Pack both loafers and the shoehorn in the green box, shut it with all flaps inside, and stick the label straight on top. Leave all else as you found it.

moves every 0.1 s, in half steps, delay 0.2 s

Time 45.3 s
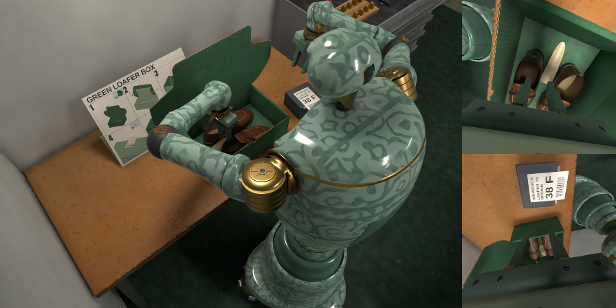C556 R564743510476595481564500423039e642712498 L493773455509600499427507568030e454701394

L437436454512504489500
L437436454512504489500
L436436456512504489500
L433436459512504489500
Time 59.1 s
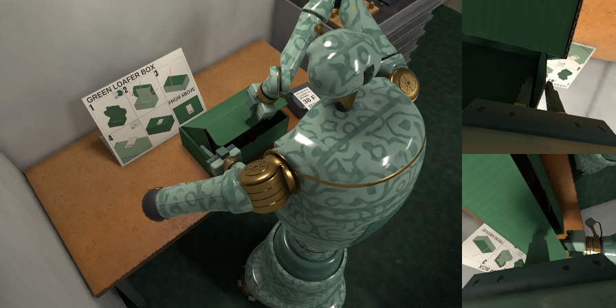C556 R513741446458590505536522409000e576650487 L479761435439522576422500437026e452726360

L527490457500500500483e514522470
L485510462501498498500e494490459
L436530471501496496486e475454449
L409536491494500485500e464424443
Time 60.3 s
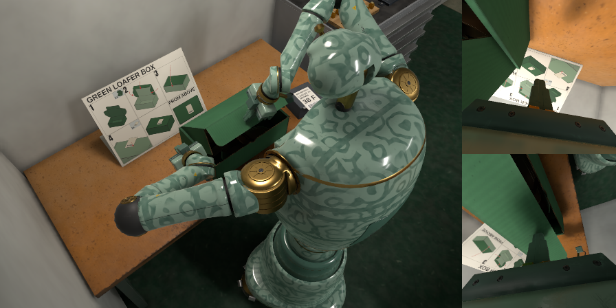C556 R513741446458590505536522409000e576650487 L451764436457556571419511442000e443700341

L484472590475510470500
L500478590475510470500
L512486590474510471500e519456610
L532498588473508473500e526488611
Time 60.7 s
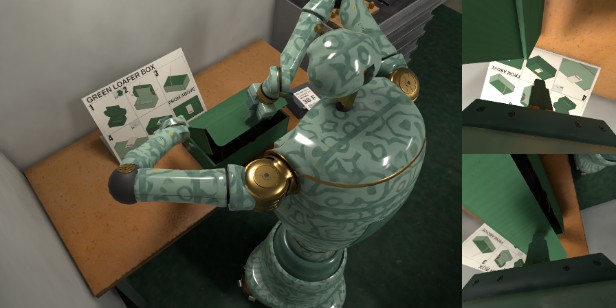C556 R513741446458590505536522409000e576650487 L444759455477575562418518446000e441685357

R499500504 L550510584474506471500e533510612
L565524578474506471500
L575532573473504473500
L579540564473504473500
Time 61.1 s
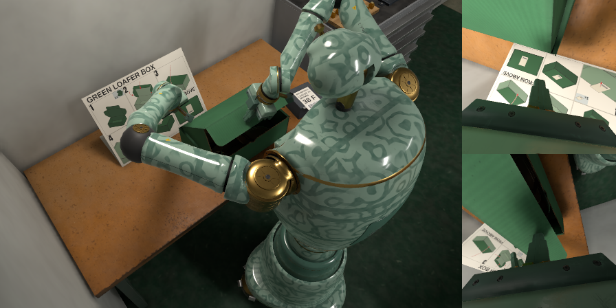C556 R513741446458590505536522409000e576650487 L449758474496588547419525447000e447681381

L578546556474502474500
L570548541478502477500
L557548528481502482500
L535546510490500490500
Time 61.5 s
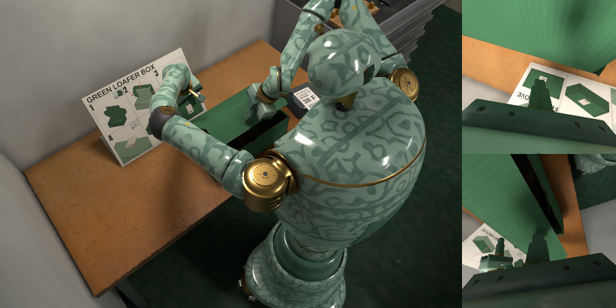C556 R513741446458590505536522409000e576650487 L466766488516595528423529443000e460692404

L517542495
L507530485
L511518483
L511508486
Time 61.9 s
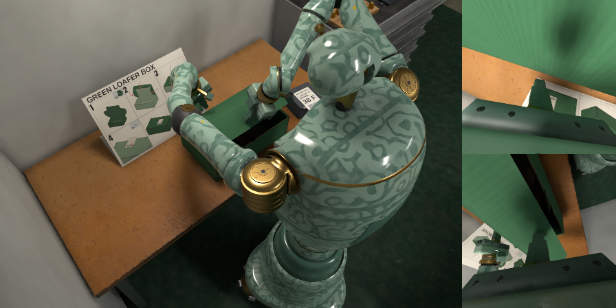C556 R513741446458590505536522409000e576650487 L475776491525595519425531441000e470701412

L509502489
hold
L503500497
hold
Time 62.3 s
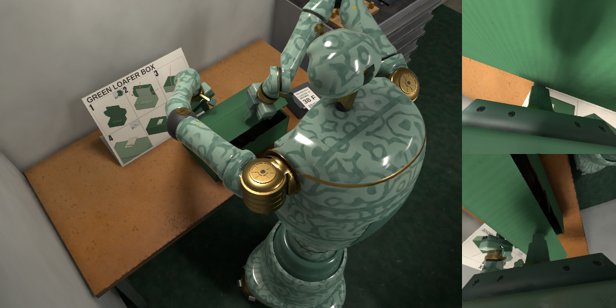C556 R513741446458590505536522409000e576650487 L477779488524595520425531441000e466701409

hold
R497516507
R494532511500498500500
R494538511
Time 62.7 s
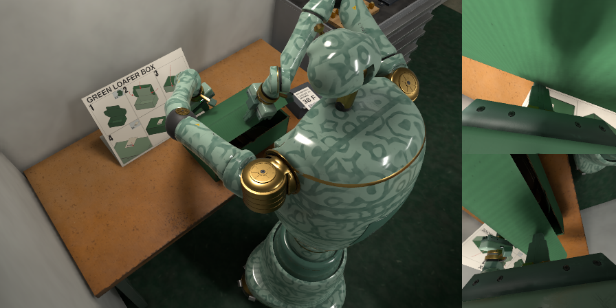C556 R513741446458590505536522409000e576650487 L477779488524595520425531441000e466701409

R493536512 L503500497
R494536511503500500500
R495536509
R498536506
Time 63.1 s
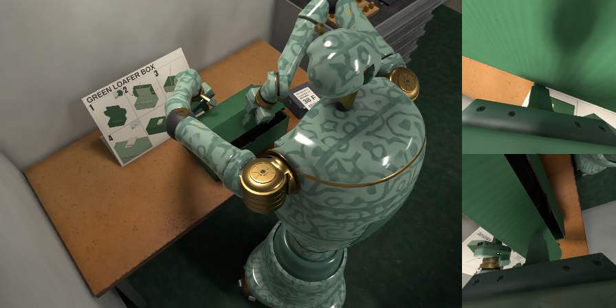C556 R512749447458591504537521410000e574656489 L477779488524595520425531441000e466701409

R500538503
R502540501
R499540502
R499540502
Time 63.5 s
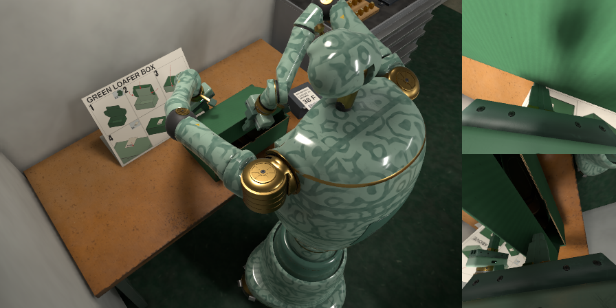C556 R513756447458591504538521410000e571662490 L477779488524595520425531441000e466701409

R500540500
R500540503
R499538504
R498532506
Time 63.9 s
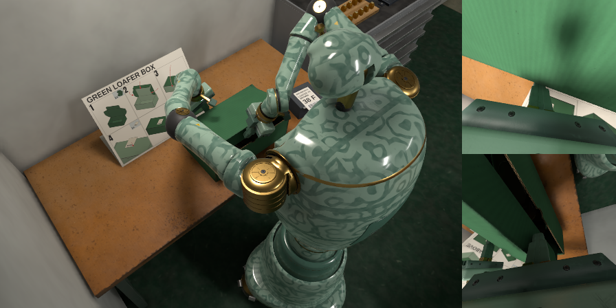C556 R514764445458591504537521410000e569670491 L477779488524595520425531441000e466701409

R498526506e493520499
R497518507e494510498
hold
hold
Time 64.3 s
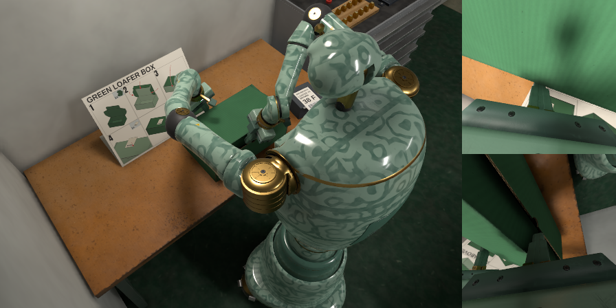C556 R515770444458591504538521410000e567676491 L476779488524595520425531441000e466701409

hold
R500498503
R511494496 L504496495
R533486501 L499478494e493480499
R554480510502500501510 L497454495
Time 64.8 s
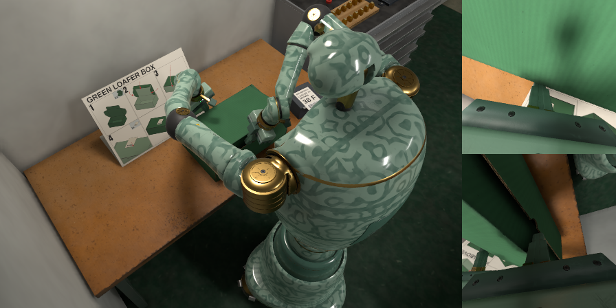C556 R515771444458591504537521410000e566676491 L476779488524595520425531441000e466701409

R561498516503496503508 L503426493
R560524515503488505503 L517416485
R557548518505484507500e568578547 L532424470
R557562525510482510507e595616548 L546440455500500497500
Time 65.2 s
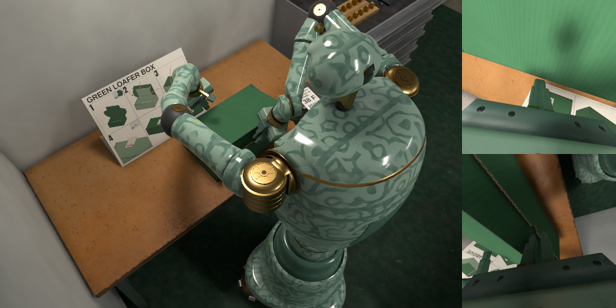C556 R524768445457590505538523411006e572675495 L477770487524595520425531441000e463694407

R562566535514480514500e624626541 L561460441501500496500e473446457
R567562541519480518506e649616525 L567472430501500496500
R573552546524484522500e667596506 L567480426501500496500
R578538553527488524506e678570487 L566486427501500496500
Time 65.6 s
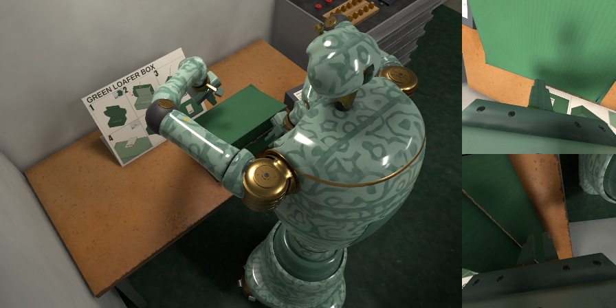C556 R537781451450586504548532418018e592696504 L486757479525594521426533441000e457681400

R584522558530490524500e683542470 L561498434503500497500
R589510559530492524500e679518454 L552514442
R589498559530496524500e666496441 L542530451
R589490559530498524500e644478433 L535540459
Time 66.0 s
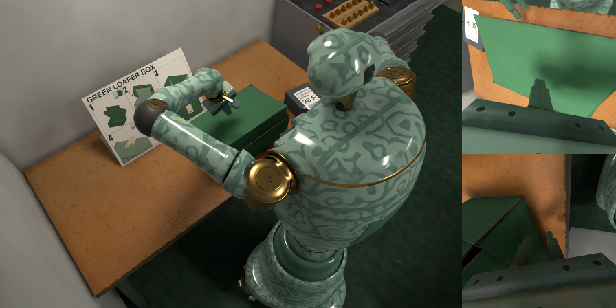C556 R553789462435575514548554431030e629712502 L499754463527593523427536442000e453673392

R589484562530500524500e618464436 L525546469
R588480563531500522500 L514546480
R582476561531502522500 L508542486
R576472559530502524500 L509538489498500499500
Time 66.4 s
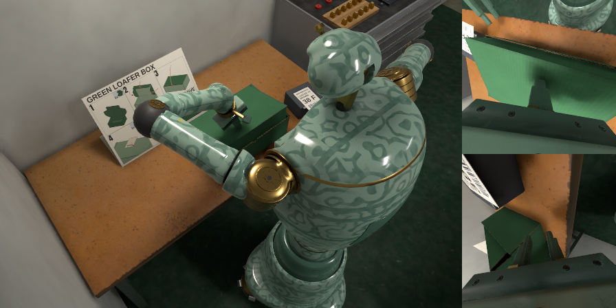C556 R572788475424558528538576447030e660708489 L507762455528593523427536442000e453674392

R566474556530504524500 L508536491
R555476552530504524500 L506534492
R540480545526504521500 L504526495
R530484537519504518500 L501514496
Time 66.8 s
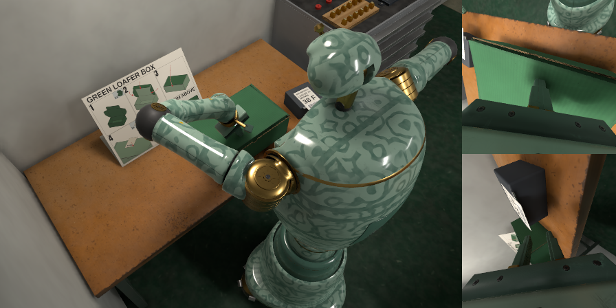C556 R589782488417538540525591466030e670701483 L509770453528593523427536442000e453680394

R515490523511504512500 L501494496
L500478497
L487460507
R498500499500500500500 L469450516
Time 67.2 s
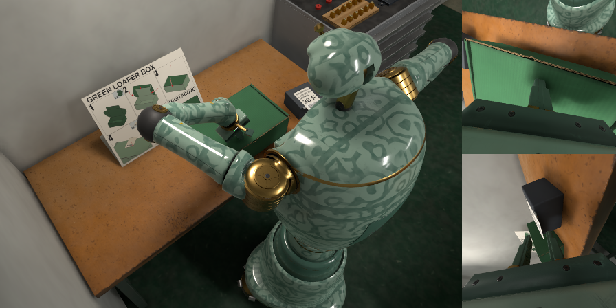C556 R596779496414521547513597479030e670702482 L509773452528593523427536442000e453681394

L445452527
R500500500 L427458536
L418460542
L419462540
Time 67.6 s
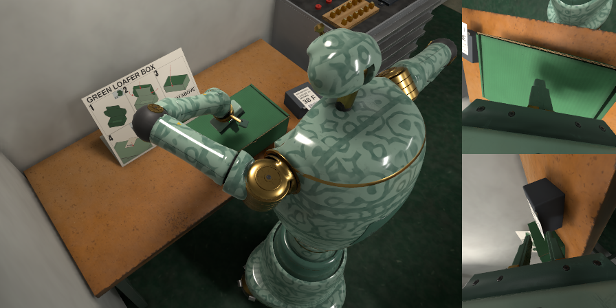C556 R596779496414521547512597480030e669702482 L502764455528593523427536442000e451677390

L436468531
L455478520
L476490511
hold
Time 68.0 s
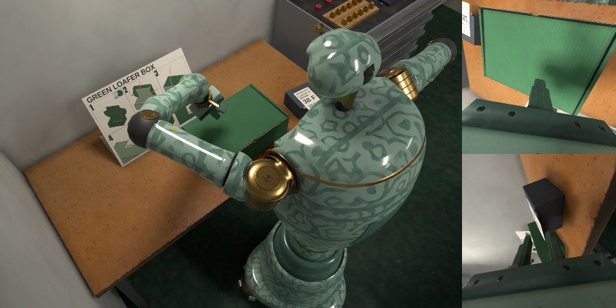C556 R596779496414521547512597480030e669702482 L486756463528593522427536442000e450677387

hold
L503498500
R499500502
R486504514
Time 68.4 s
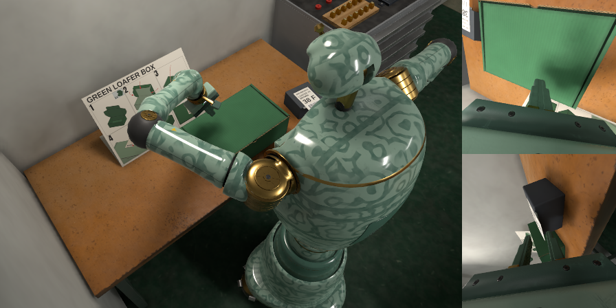C556 R596779496414521547512597480030e669702482 L483755465528593522427536442000e449678387

R473510524
R470510525
R472508519
R484504510
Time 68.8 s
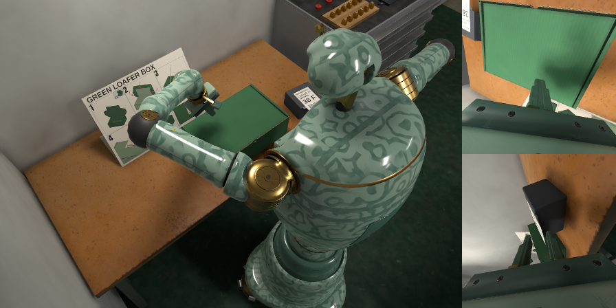C556 R593780499414521547512597480030e668703484 L483755465528593523427536442000e450678387

hold
hold
R501498498500500500470
hold
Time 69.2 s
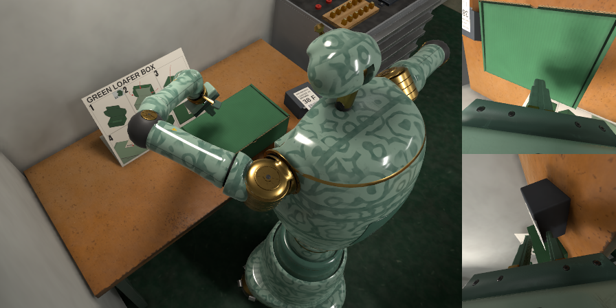C556 R590782502414521547512597480030e666705485 L483755465528593523427536442000e450678387

hold
hold
hold
R501500498
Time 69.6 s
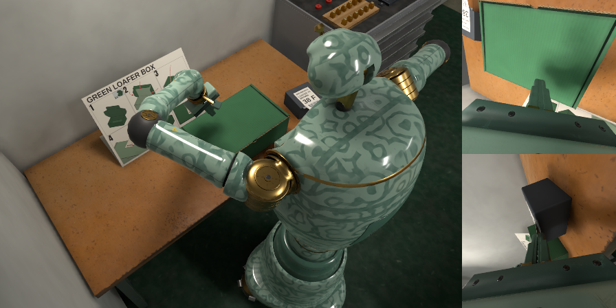C556 R590781502414520547512597480000e666705485 L483755465528593523427536442000e450678387

hold
R501498498
R501496498
R500490500
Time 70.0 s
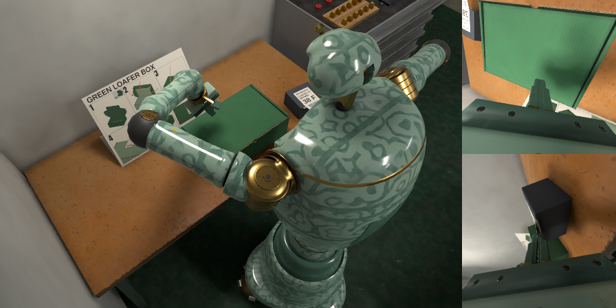C556 R590781502414520547512597480000e666705485 L483755465528593523427536442000e450678387

R499484502
R496474505
R495464509
R493454512
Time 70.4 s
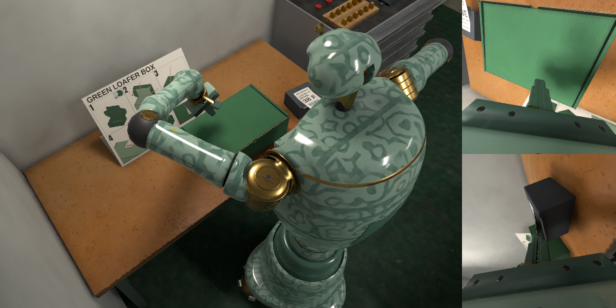C556 R589779502414521547512597479000e667703484 L483755465528593523427536442000e450678387

R492446509
R476444504505500504500
R458450497508498509500
R441454491511494512500
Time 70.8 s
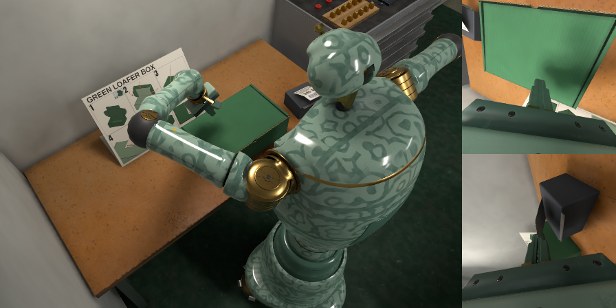C556 R587768504414520547512597480000e672696481 L483755465528593523427536442000e450678387

R427460482510492510500
R415466475508492509500
R409470470504492508500e458534533
R404474466503492505500e449536538
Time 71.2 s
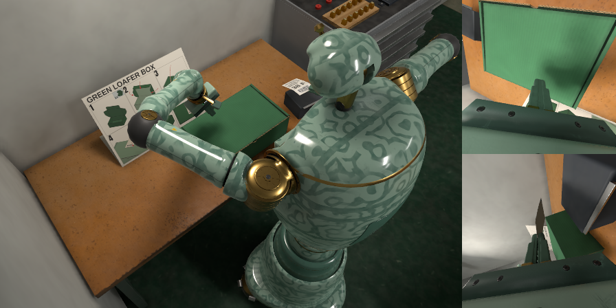C556 R573759501411511544506599487000e670698483 L483755465528593523427536442000e450678387

R401478464500490503500
R399482460497490500500
R401486456495492496500
R403488455492494491500e422534532
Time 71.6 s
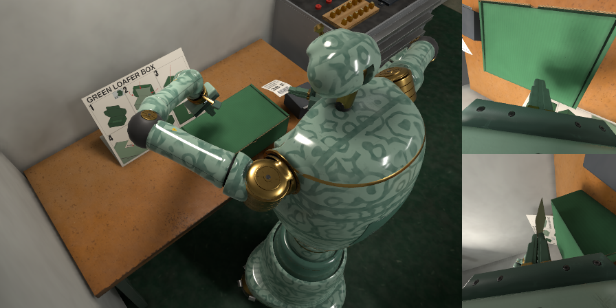C556 R552754494408507538503599488000e659706490 L483755465528593523427536442000e450678387

R404488453489494488500e412528532
R409490450486496486500e408524528
R419492450485498483500e406518524
R431492452484500479500e408510518
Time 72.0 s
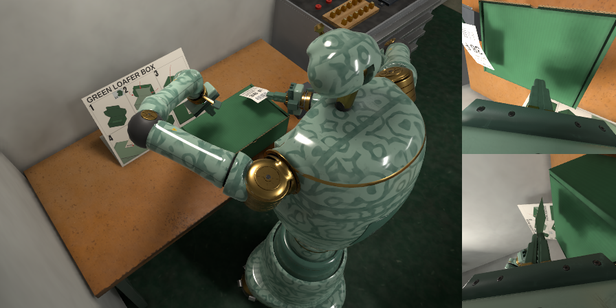C556 R531752484407515533510598482000e642714498 L483755465528593523427536442000e450678387

R440494457482500478500e413504515
R453498462481500479500e426498509
R467500471484502482500e441494506
R483500483490502490500
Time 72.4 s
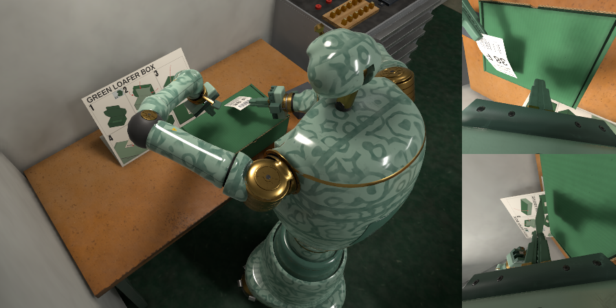C556 R516750474410533529524592470000e622717502 L483755465528593523427536442000e450678387

R495498493495500496500
hold
hold
R506516502 L519510515
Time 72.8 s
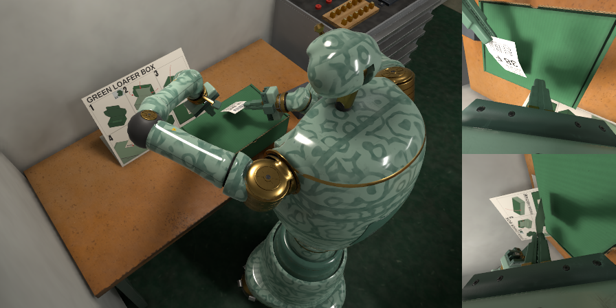C556 R513750471413540527530588464000e614716503 L483755465528593523427536442000e450678387

R512530504 L536522532
R512530504 L545526539500498500500
R507524498497498497500 L545526539
R508526491492498494500 L542524537
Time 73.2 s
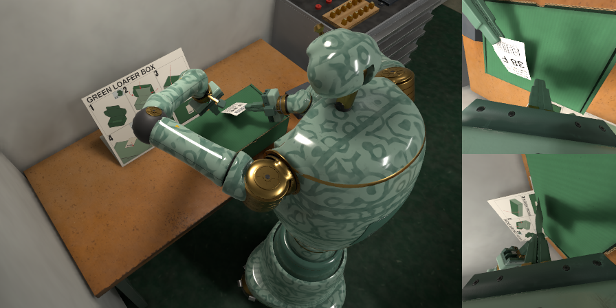C556 R514754472413541527530588464000e616717502 L488758469528593522427536441000e452679391

R511528486488500490500 L542526534
R511530486487500487500 L539526531502498501500e530512539
R509530489487500487500 L534528528e528514535
R506528492486500489500 L528530523e523520526
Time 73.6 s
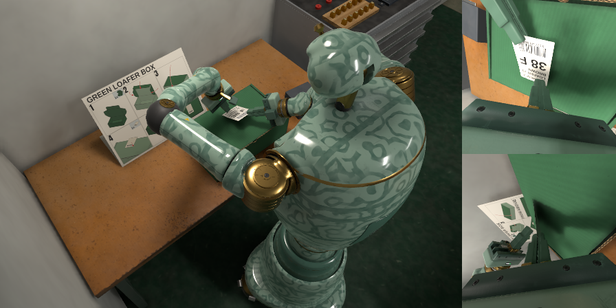C556 R516760470415547523535584458000e617718501 L497764477528593523428536441000e458683401

R504524495488500490500 L520532516e519524521
R501512498 L511526509e513518513
L503520503e505514507
L500514500e502510501
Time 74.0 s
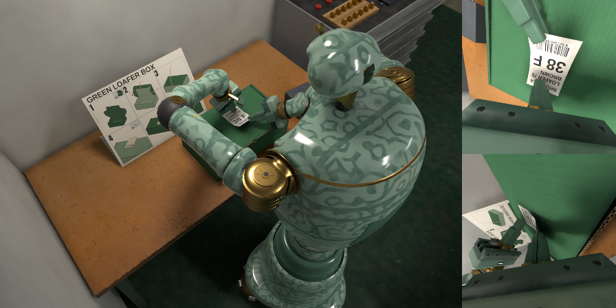C556 R517766468419555519541577451000e616718501 L503770482527593523428536441000e463687408

L500510500e502506501
hold
hold
hold
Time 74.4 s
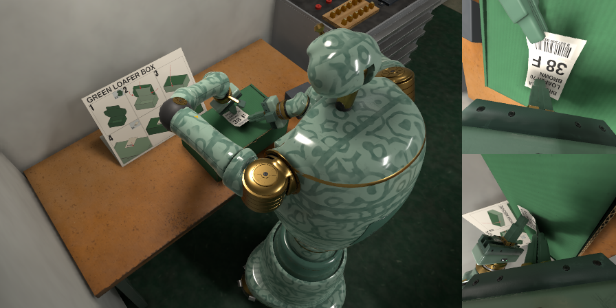C556 R517766468419555519541577451000e616718502 L503773482527593524428536441000e464689408

R501500498500500500516
hold
L501504498
hold
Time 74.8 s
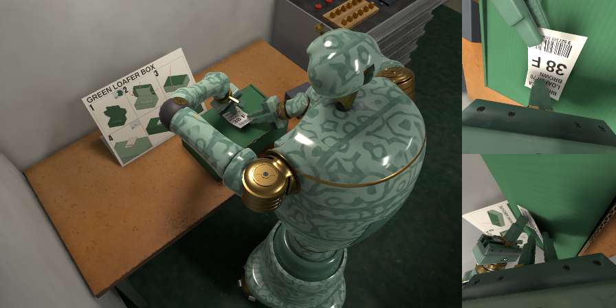C556 R517766468419555519541577451016e616718502 L503773482527593523428536441000e464689409

R500498500
R504496495 L501504498498500499500
R510494490
R518496481
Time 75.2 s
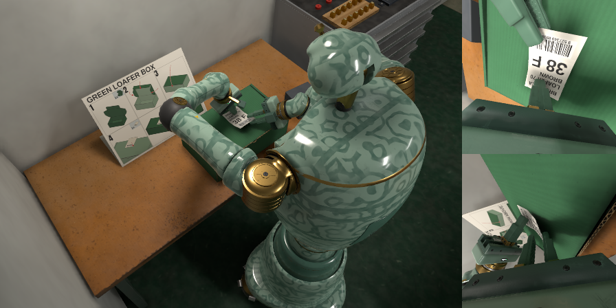C556 R517766468419555519541577451016e616718502 L503773482527593524428536441000e464689409

R526494480e511502499 L501502498
R538484497 L504492495
R545474521 L509480489
R543470542 L523482472
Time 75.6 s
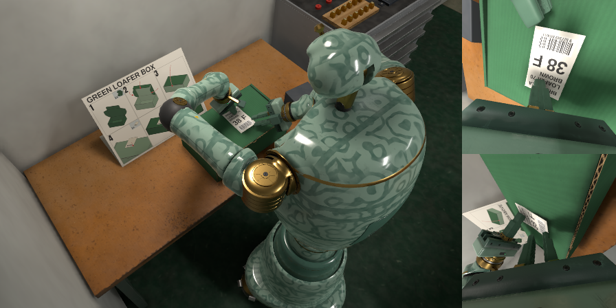C556 R522765465419555519541577451016e618719501 L503773482528593523428536441000e464690409

R535470559500500500503 L533494460
R527472568 L526510467
R523472573 L514520483
R524472576 L505516494
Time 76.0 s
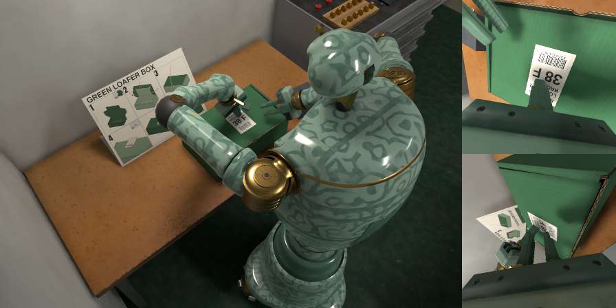C556 R530758475419555519541577451019e631710502 L508771476528593523428536441000e462685407

R523474570 L501506498
R514482543 L501502498
R506494515 L501500498
L504488495
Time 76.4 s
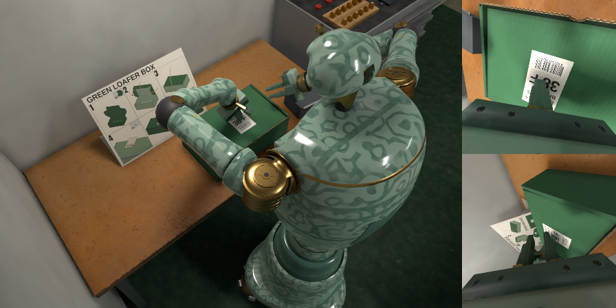C556 R535753490419555519541577451019e644700501 L509773475528593523428536441000e462686407

L510478488
L523482472
R500498497 L531494461e503470500
L527510470
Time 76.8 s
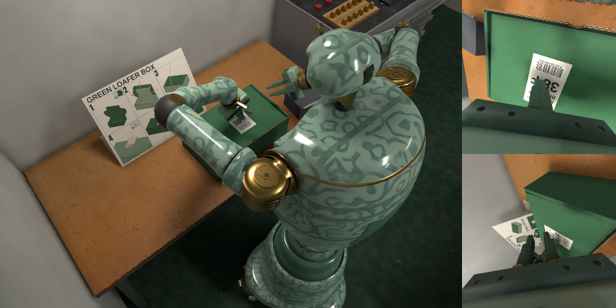C556 R535752491419555519541577451019e645699500 L510771473528593523428536441000e462684406

L515520484
L506516492
hold
L501500498
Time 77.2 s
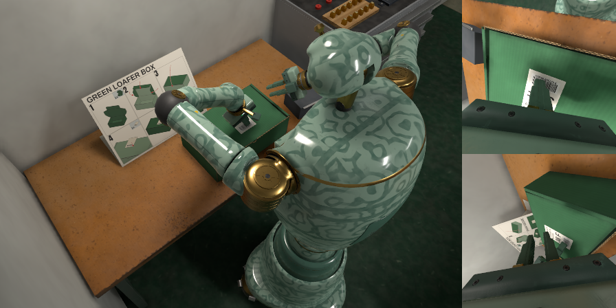C556 R535752491419555519541577451019e645699500 L515773468528593523428536441000e463681407

L500498500
L500484500
L498466499500500500510
L491452492500500500506
L477446484
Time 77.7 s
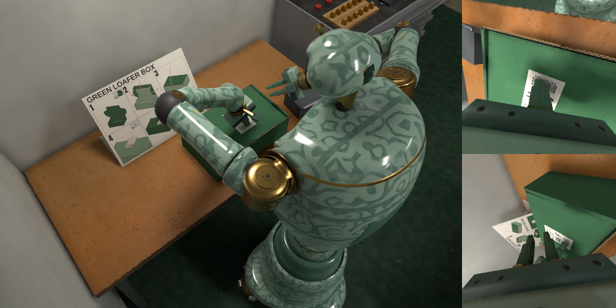C556 R535752491419555519541577451019e645699500 L515772468528593523428536441000e463681407

L454450468500500500507
L434458454500500500516
L420464446
L419464445500500500508
